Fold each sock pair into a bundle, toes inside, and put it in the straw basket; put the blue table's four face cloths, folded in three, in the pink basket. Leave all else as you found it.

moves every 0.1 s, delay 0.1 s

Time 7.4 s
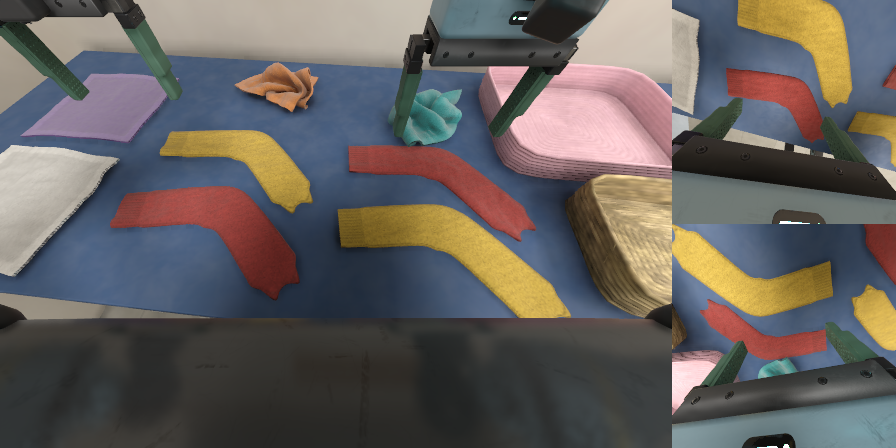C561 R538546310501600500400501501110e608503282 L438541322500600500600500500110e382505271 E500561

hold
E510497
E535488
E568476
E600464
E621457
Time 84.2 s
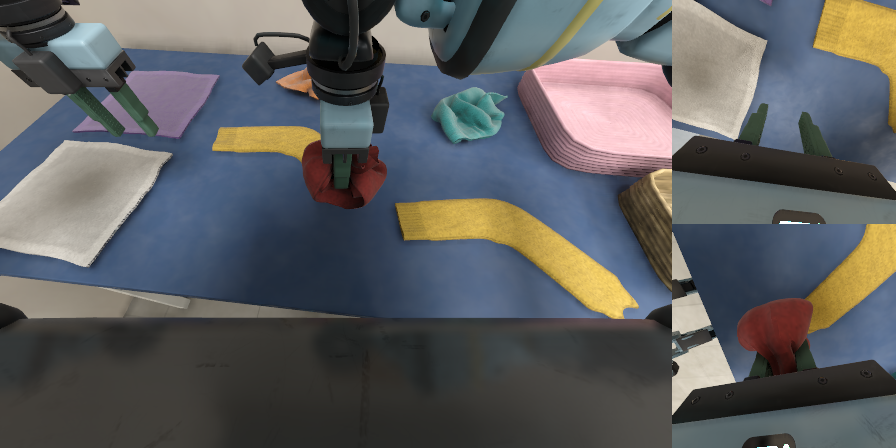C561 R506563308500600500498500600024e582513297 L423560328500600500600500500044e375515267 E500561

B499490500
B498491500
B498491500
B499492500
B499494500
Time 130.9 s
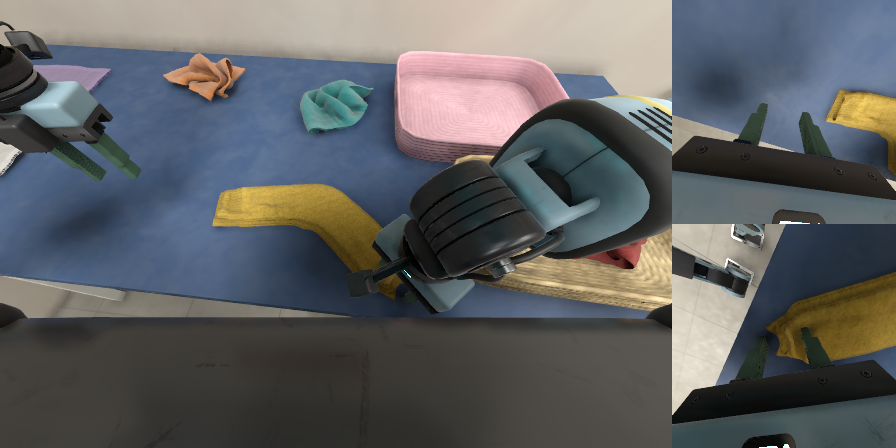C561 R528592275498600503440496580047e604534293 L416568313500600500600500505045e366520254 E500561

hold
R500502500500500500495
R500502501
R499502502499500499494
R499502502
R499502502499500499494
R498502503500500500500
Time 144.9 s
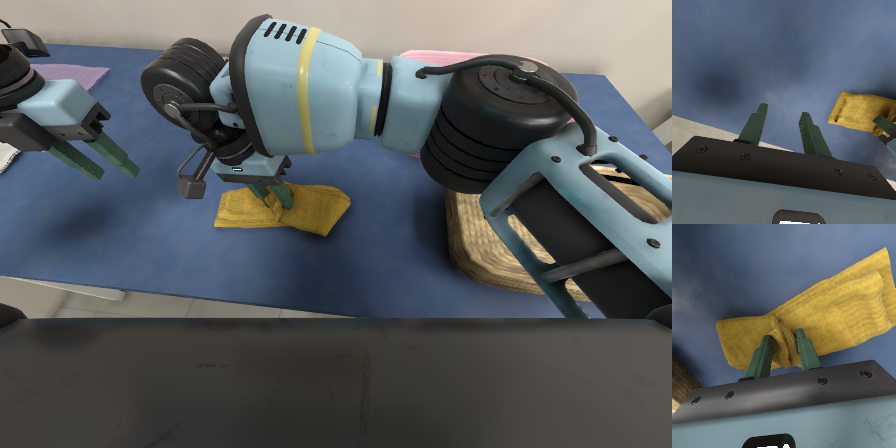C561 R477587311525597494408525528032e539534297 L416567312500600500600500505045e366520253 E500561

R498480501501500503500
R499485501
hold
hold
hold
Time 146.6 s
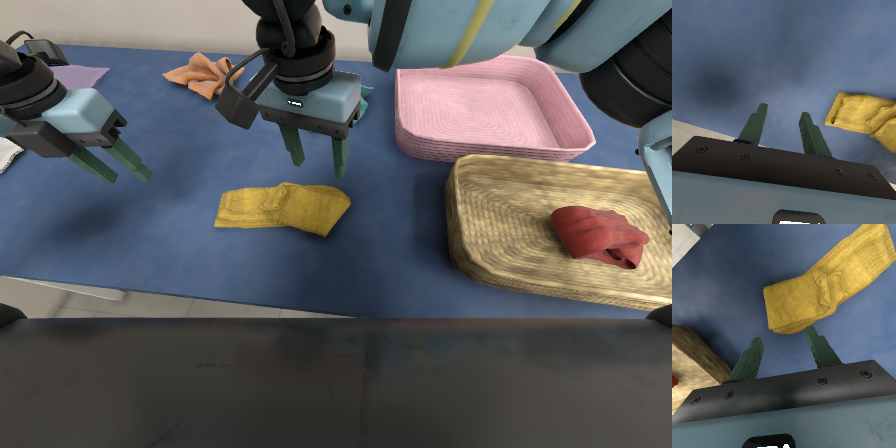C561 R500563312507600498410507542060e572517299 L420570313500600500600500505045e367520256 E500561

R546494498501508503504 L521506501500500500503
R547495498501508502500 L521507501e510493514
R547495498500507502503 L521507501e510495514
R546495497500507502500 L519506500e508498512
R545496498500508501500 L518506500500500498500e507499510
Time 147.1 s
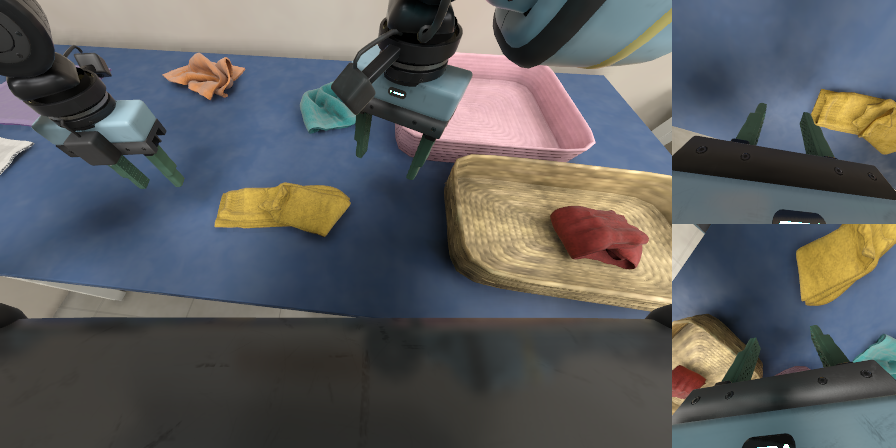C561 R525560311501600500416501554071e598518293 L431574313500600500600500505048e371518263 E500561

R544495498500508500500 L517506501
R544495498500507500504 L517507501500500498500
R545496499500507500500e534500474 L517506500500500497500
R545496498500508499503 L517506500500500497500
R545496498500508499500 L517506500500500497500
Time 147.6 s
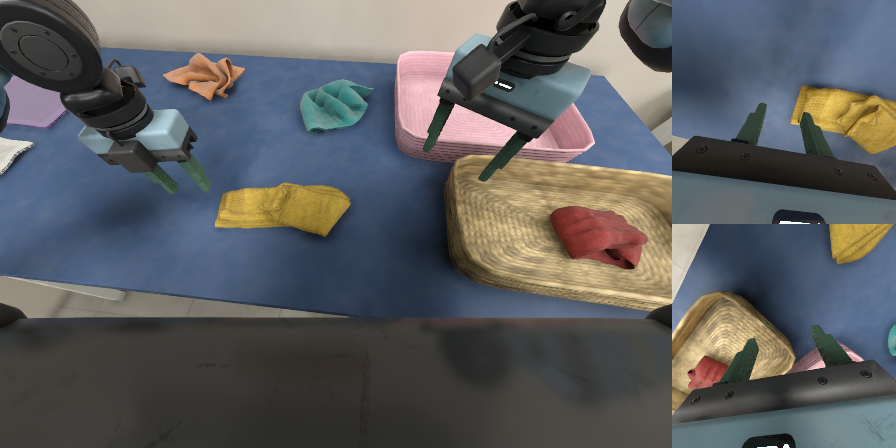C561 R549558310499600500425500566075e619519281 L440578313504600500600496505048e375518268 E500561

R545497498500507500500 L517506501500500497500
R545497498500507500500 L517506501
R542497498500507499500 L516505501500500498500
R526498499 L510503500
R509500500
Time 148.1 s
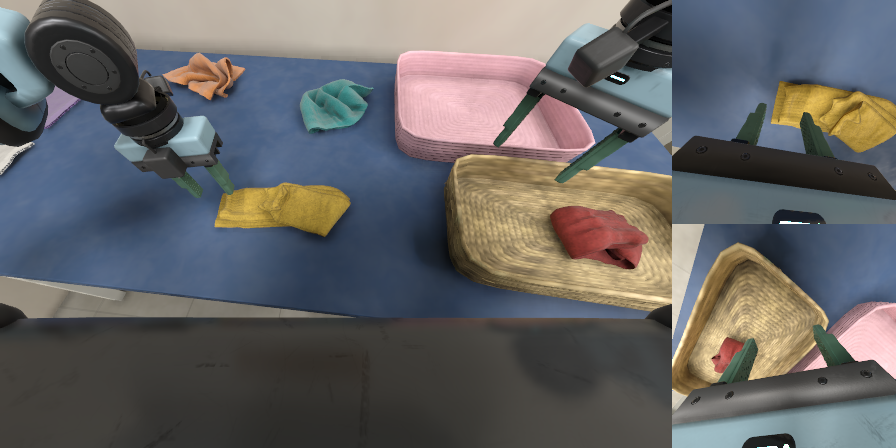C561 R573556308500600500434500575078e633522266 L449581314508600500600492506048e379519273 E500561

R500500501500500500500 L499501500
hold
L500501500
L499506500
L498513499
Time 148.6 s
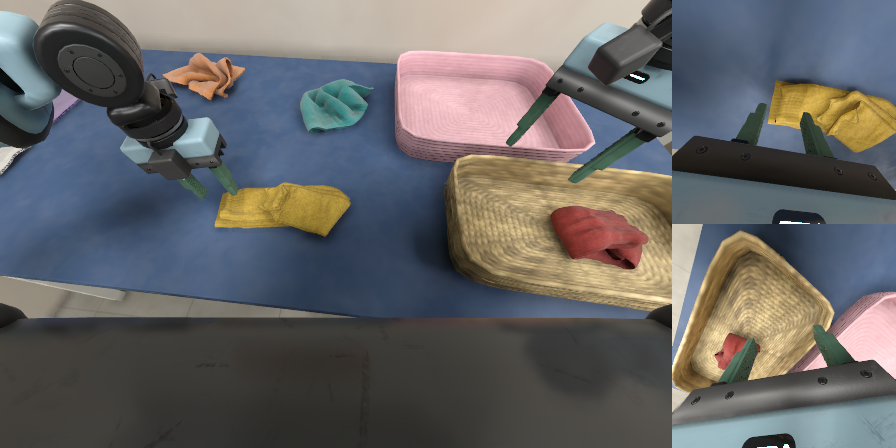C561 R575556308500600500435500576078e634523264 L450581314508600500599492506048e379520274 E500561

L498516499e499504500
L499515499501500500500e499504500
L500513500e499503500
L500511500
L500510500
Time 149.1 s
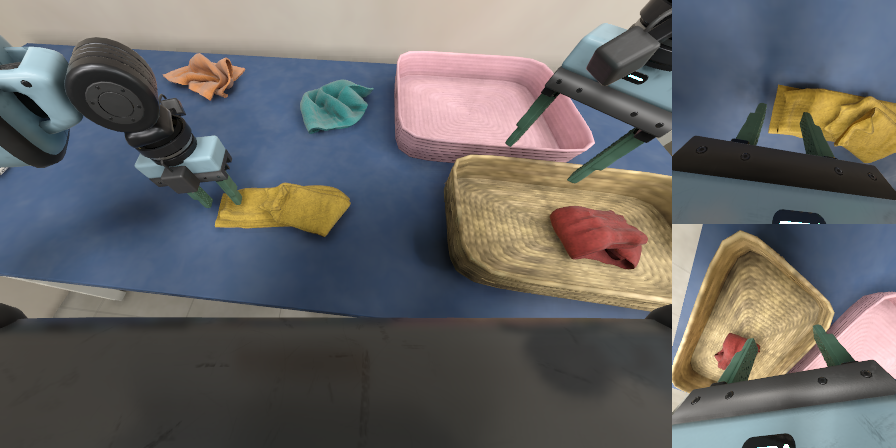C561 R575556308500600500435500576078e634523264 L449589313508600500599492505048e379522274 E500561

L500509500
L500505500
L500502500
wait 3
L500502500500500499494
L501502500
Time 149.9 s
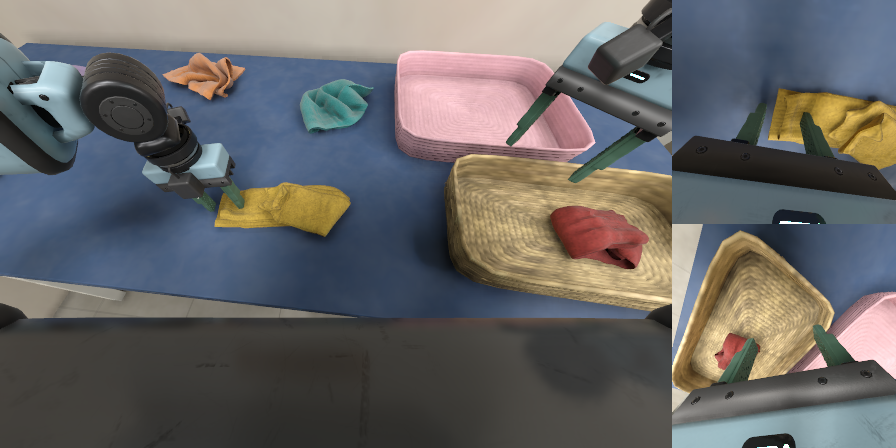C561 R575556308500600500435500576078e634523264 L449592313508600501600492505048e379523274 E500561

L502502500500500500489
L503503500
L504502500500500499483
L505502500
L504502500500500499485
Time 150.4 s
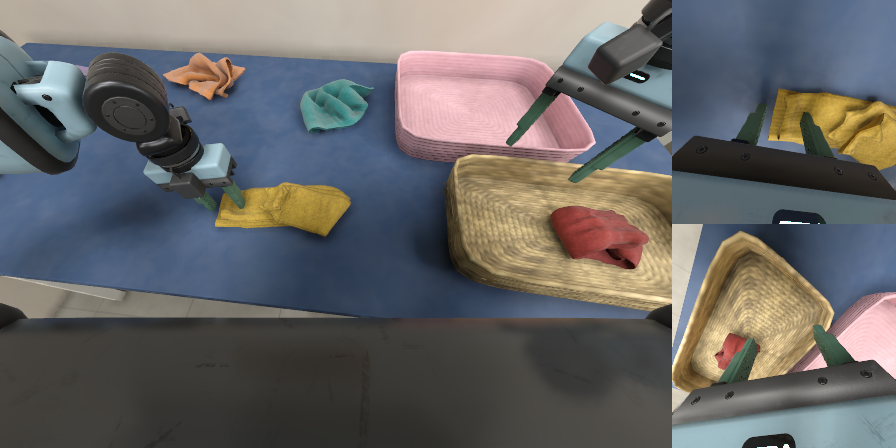C561 R575556308500600500435500576078e635523264 L450592313508600501600492505042e379523275 E500561

L502502500
L502502500500500500495
L503502500
L503502500499500500491
L503503500
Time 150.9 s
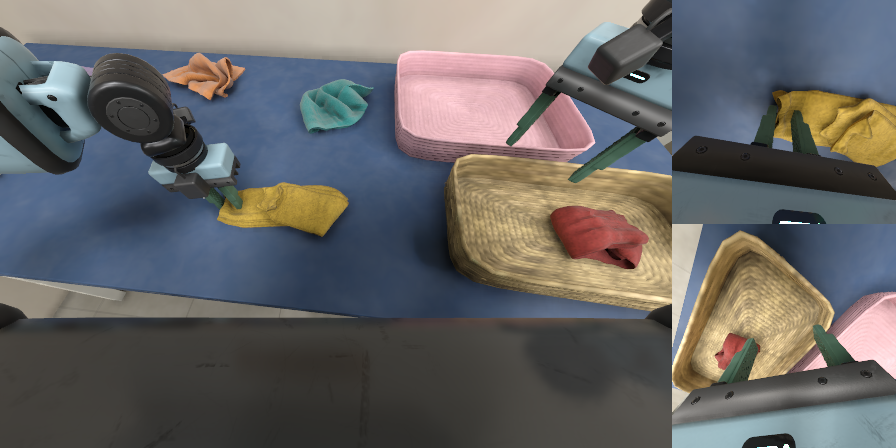C561 R575556308500600500435500576078e634523264 L452592313509600501599491505022e380523276 E500561

L502503500
L502503500
L503503500500500501495
L503503500
L502503500
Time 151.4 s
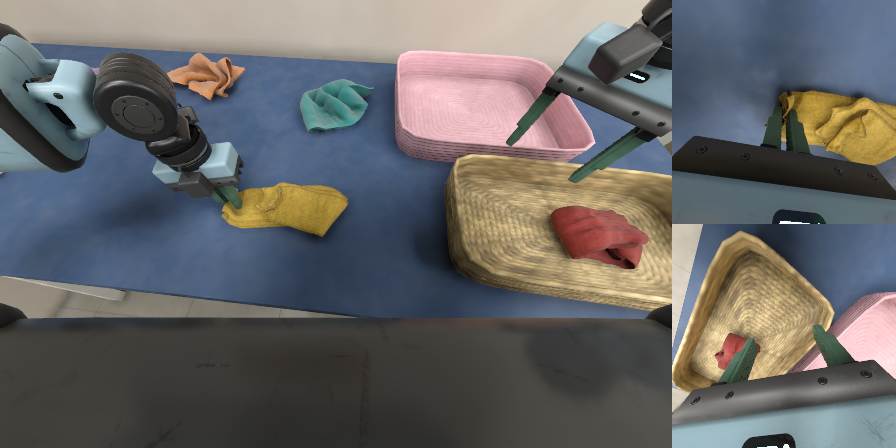C561 R575556308500600500435500576078e634523264 L453592314509600501599491505007e381523277 E500561

L502503500
L502504500
hold
L501503500
hold
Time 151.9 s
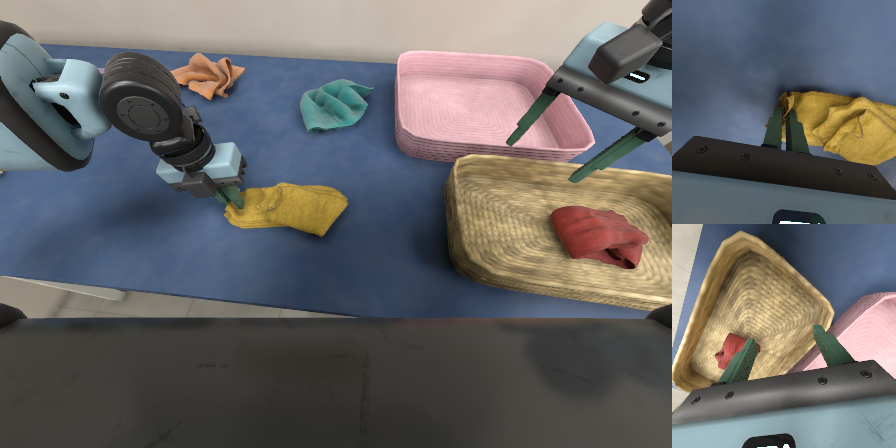C561 R575556308500600500435500576078e634523264 L454592314509600501599491506007e382523278 E500561

hold
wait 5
L501495500500500501500
L502486500499500503500
L504482500499500504495
L506482500500500504500
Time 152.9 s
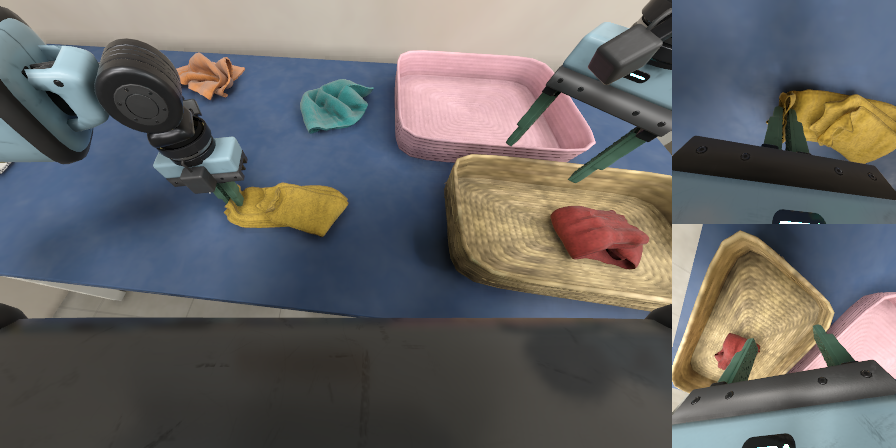C561 R575556308500600500435500576078e635523264 L455588313506600500600494506006e383522278 E500561

L508483500500500506500e513484508
L510484500500501508500e520483512
L512486501500501509500e522484513
L514488500499501508500e526486514
L516489500500501508500
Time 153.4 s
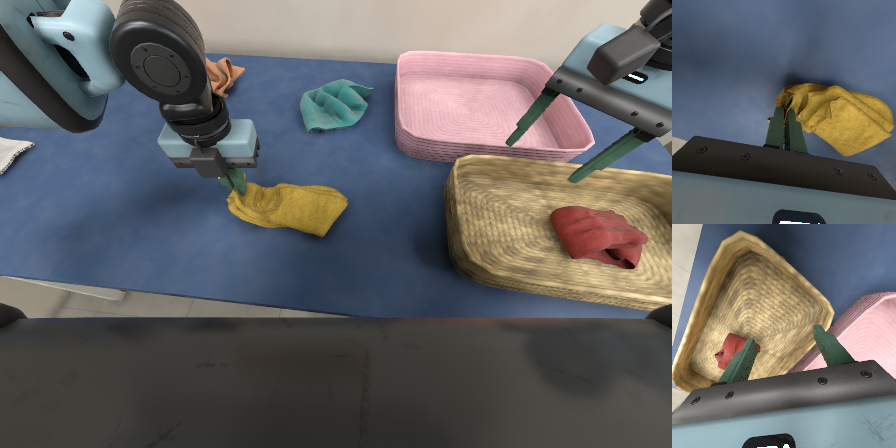C561 R575556308500600500435500576078e634523264 L460580314493600500600507505004e392514283 E500561

L516491500500501509500
L516493500500501509500
L517494500499501509500
L517495500499501510500
L518495500500502510500
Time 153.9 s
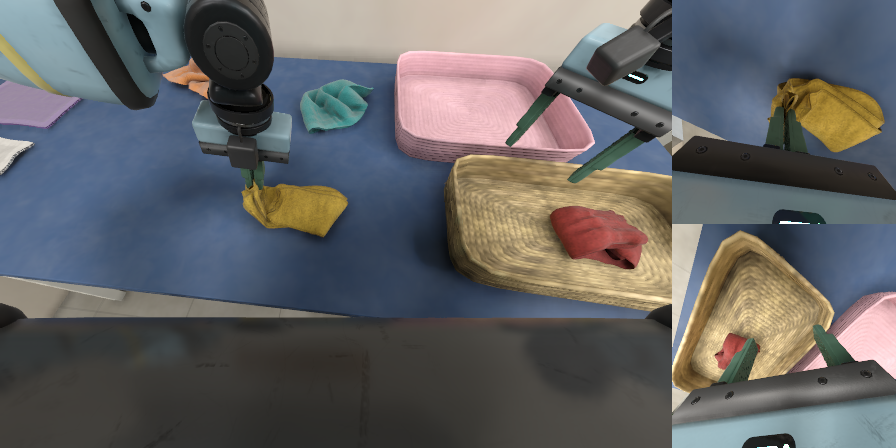C561 R575556308500600500435500576078e635523264 L469575314477597499597523503004e407508291 E500561

L518497500500502510500
L517499500500502509500
L516502500499501509500
L517504499499501509500
L517506499499502509500
